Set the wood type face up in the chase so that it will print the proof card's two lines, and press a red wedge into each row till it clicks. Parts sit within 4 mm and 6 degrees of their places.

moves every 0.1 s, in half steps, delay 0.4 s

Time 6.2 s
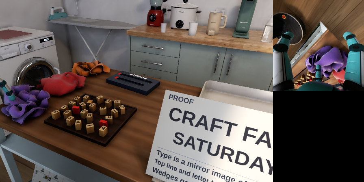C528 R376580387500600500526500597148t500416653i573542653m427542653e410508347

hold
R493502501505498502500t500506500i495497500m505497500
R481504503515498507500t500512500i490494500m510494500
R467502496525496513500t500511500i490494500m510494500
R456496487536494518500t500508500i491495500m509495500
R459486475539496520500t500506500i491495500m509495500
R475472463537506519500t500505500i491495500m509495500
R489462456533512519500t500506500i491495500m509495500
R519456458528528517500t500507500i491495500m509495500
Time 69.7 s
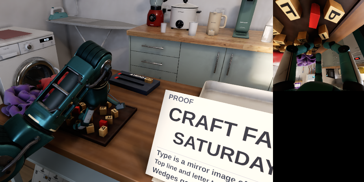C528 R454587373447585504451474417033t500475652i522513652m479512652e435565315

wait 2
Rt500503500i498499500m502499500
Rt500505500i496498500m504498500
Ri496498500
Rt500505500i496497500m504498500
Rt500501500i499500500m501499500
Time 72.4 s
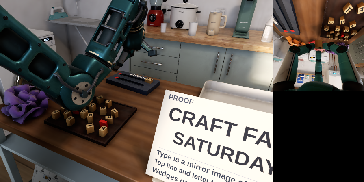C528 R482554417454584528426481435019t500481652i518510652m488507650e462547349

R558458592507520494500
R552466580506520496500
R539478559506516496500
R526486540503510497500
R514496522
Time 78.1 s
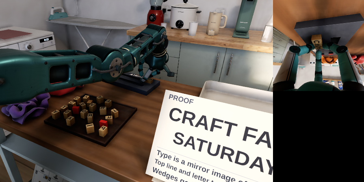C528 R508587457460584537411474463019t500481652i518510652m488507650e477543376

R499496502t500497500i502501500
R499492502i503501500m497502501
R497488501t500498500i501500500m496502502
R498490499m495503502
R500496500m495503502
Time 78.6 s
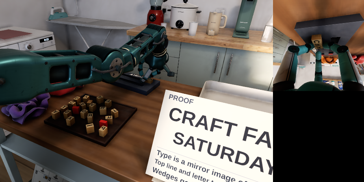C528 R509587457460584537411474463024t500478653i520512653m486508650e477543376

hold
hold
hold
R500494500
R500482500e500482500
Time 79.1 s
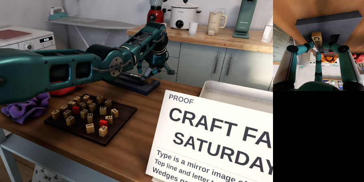C528 R508585457460584537411474463031t500476653i521512653m480511652e477543376

R500470500e500466500
R500460500e500456500
R498452499e500454500
R500442500e502450501
R500448500e502452501
R500456500e500454500
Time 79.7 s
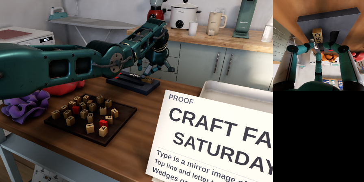C528 R508581457460584537411474463032t500476653i521512653m479512652e477539376

R500456500e500454500
R500454500e500454500
R498456499e500456500
R498458499e500456500
R500456500e500454500
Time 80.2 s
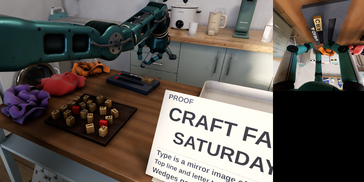C528 R508568457460584537411474463032t500476653i521512653m479512652e477526376

R500454500e500452500
R500452500e500452500
R500454500e500452500
R500454500e500452500
R500460500e500456500
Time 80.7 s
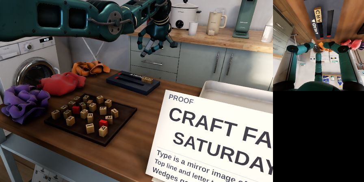C528 R508556457460584537411474463032t500476653i521512653m479512652e477514376

R500470500e500462500
R500482500e500476500
hold
hold
hold
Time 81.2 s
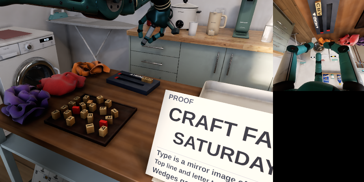C528 R508544457460584537411474463032t500476653i521512653m479512652e477502376

hold
hold
R497500492500502500500
R493504481500506500500
R485512465501512498500
R479520449501516498500
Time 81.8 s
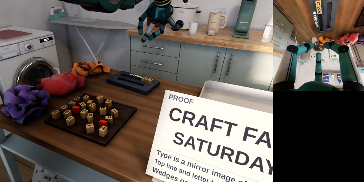C528 R508542457460584537411474463032t500476653i521512653m479512652e477499376

R469528431502520501500
R466532419502524501500
R462538408501528498500
R458544398501532498500
R453550389501534498500
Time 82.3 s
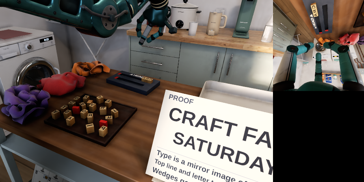C528 R506544451464584541408476470032t500476653i521512653m479512652e474515372

R452552387501534498500
R452554387500534500500
R452554387498536499500
R452554387499536497500
R454554387499534497500
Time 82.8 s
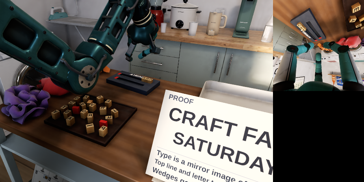C528 R496554426479584551403478495032t500476653i521512653m479512652e462544355

R456554393499532497500
R460550403499530497500
R469542423499526497500
R477534444498518499500
R485524465500512500500
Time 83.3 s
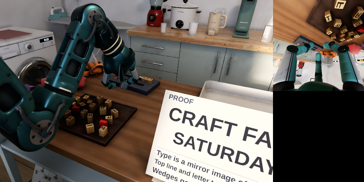C528 R484567397498583555406480526032t500476653i521512653m479512652e442562330

R494516484
R500510496
R500506500
R499504502
hold
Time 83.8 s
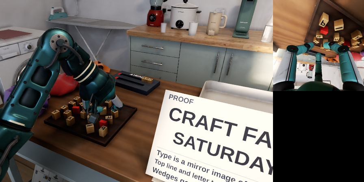C528 R477577378511583555413482545032t500476653i521512653m479512652e428565309

hold
hold
R502516514
R506530527
R505534522
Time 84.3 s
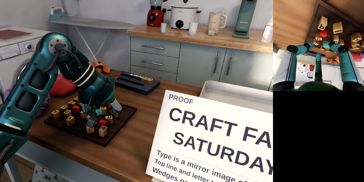C528 R477579378511583555413482545032t500476653i521512653m479512652e428565307

R503530512
R500526504
R498522499
R499516497
R500510500
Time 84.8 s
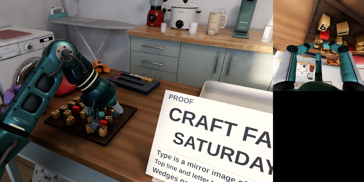C528 R478584381511583555413482545032t500476653i521512653m479512652e428565308

hold
R500502500
hold
hold
Rt500503500i497498500m502499500
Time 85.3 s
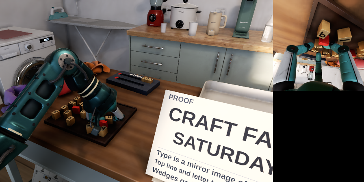C528 R478589382511583555413482545032t500476653i521512653m479512652e427565306

Rt500505500i495497500m504498500
Rt500505500i495497500
Rt500502500i498499500m504498500
Rt500503498i495497497m503498498
Rt500505497i493496496m505497497
hold
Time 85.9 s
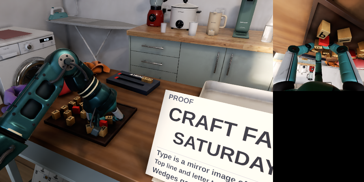C528 R478589382511583555413482545026t500479653i519511653m482511652e427565306

R500496500t500506498i493496497m503498499
R500486500
R500470500
R501456503
R505450518500494500500
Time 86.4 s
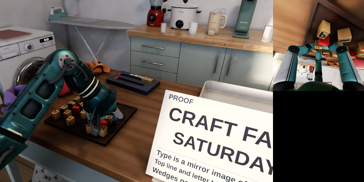C528 R478589382511583555413482545020t500480652i517510652m487507650e427565306

R511448538499486497500
R524454568500476496500
R534460596501468494500
R540464612502462495500
R542466617502460495500
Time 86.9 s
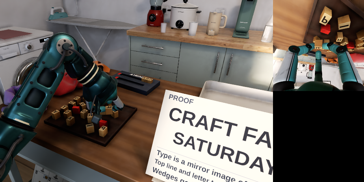C528 R478579384510583555412482543019t500480652i517510652m489507650e430565311

R542466617503460493500
R540466617505460494500
R541468615505462494500
R542470617505462494500
R542470617507460494500
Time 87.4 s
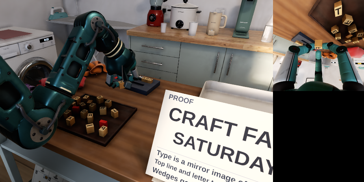C528 R487568411496582556402486513019t500480652i517510652m489507650e443560333

R541472615507462494500
R536476600507466494500
R530482584506472496500
R523490561505480498500
R515496540505488498500
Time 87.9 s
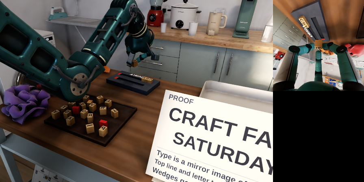C528 R497560441480581555403491477019t500480652i517510652m489507650e459545355

R509500519503494499500
hold
hold
hold
R497504501
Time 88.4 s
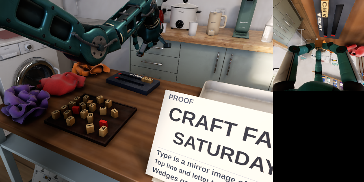C528 R503556458470580553410495457019t500480652i517510652m489507650e468528367

R497516501e498516499
R500532500e498534499
R500548500e500546500
R502556501e499550497
R500558500e499550497
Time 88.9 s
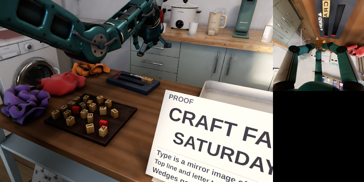C528 R503557459470580553410495457019t500480652i517510652m489507650e469527368

R500552500e499548497
R500546500e498546499
R500544500e500546500
R500542500e500546500
R500532500e500544500
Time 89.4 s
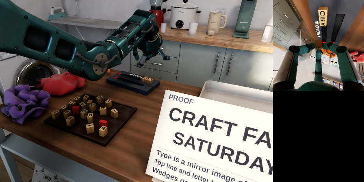C528 R503570459470580553410495457019t500480652i517510652m489507650e469538368

R500516500
hold
hold
hold
hold
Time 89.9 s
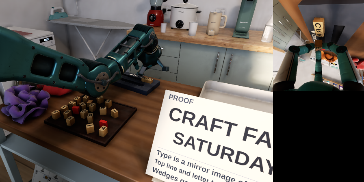C528 R503580459470580553410495457019t500480652i517510652m489507650e469550368

R500510500503504497500
R500518500506506496500
R498524499
R500524500
R499522497500502500500
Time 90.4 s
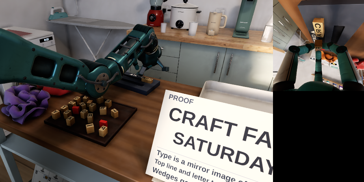C528 R503580459470580553410495457019t500480652i517510652m489507650e469551368

R501512498
R497504497
R496502494497500501500
R498502499490500507500
R504506506481500513500
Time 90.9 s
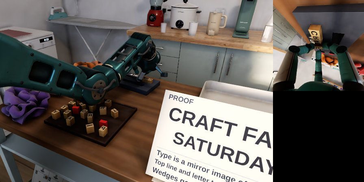C528 R503586459473579556408497460019t500480652i517510653m489507650e467555366

R507508508478500514500
R507508503482500512500
R507504499489500506500
R505502498494500504500
hold
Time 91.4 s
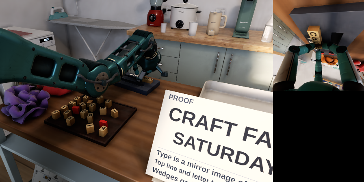C528 R504586459469581549409489461019t500480652i517510652m489507650e468550368

R503500499
R503500499498500499500
hold
hold
Rt500504499i495496498
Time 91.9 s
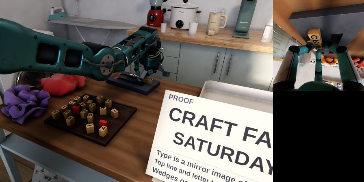C528 R504587459465583543410481462019t500480652i517510652m489507650e472540373

Rt500501499i498499499
R500500500t500499500i501500500
Rt500499500i501501500m499501500
R500500500t500498500i502501500m498501500
R500498500t500498500i502501500m497502500
R500492500t500497499i503502500m497502500
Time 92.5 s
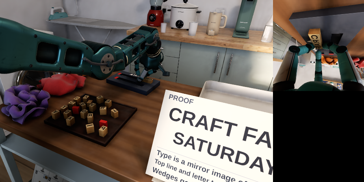C528 R505587459465583542410481462019t500480652i518510653m489507650e472540373

R499486502t500498500
Rm496502501
Rm495503502
Rm495503502
hold
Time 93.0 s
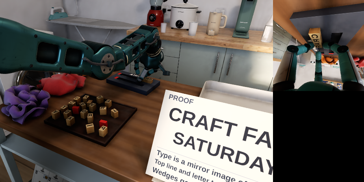C528 R505586459465584542409481462026t500476652i521512653m486508650e472540373

R500498500m498501501
R500490500e500492500
R500478500e500478500
R500462500e500464500
R498450499e500458500
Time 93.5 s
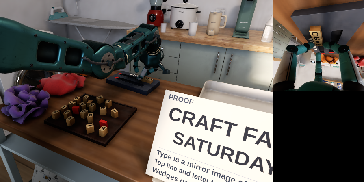C528 R505585459465583542409481462032t500475652i522513653m480512652e472539373

R498450499e500458500
R500456500e500458500
R500460500e500460500
R500462500e500460500
R500460500e500460500
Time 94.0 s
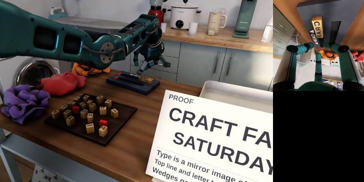C528 R505578459465583542409481462032t500475652i522513653m479512652e472533373

R501462498e500460500
R500466500e501460498
R500476500e499464497
hold
hold
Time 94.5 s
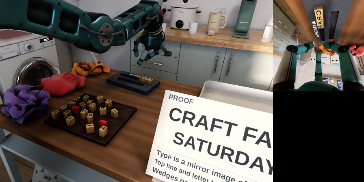C528 R504565459465583542410481462032t500475652i522513653m479512652e472522373

hold
hold
hold
R495500487498500499500
R488502468496502498500
